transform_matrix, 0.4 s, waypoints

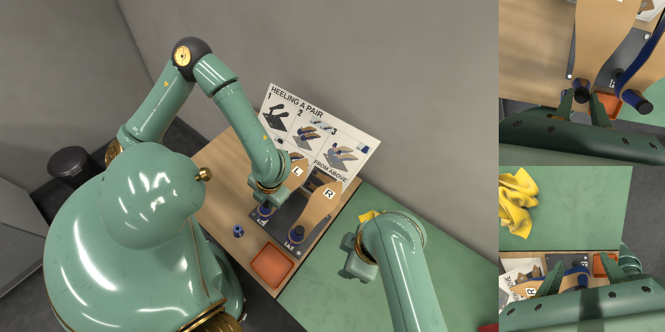R 449 -260 1029, 1 0 -100, -88 -47 -1, 66. L 380 -13 972, 1 0 -100, 27 -96 0, 30. Base. Camera 200 -222 1622, 27 45 -85, 85 -53 -1
right matrix: 0.474 -0.880 0.008 0.449 -0.880 -0.474 0.000 -0.260 0.004 -0.007 -1.000 1.029; gripper: 0.066
left matrix: 0.963 0.268 0.006 0.380 0.268 -0.963 -0.003 -0.013 0.005 0.004 -1.000 0.972; gripper: 0.030
base: 0.000 0.000 0.000

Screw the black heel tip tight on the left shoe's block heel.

right matrix: 0.463 -0.887 0.001 0.449 -0.887 -0.463 -0.004 -0.260 0.004 0.001 -1.000 1.029
left matrix: 0.972 0.235 0.005 0.380 0.235 -0.972 -0.001 -0.013 0.005 0.002 -1.000 0.972; gripper: 0.001
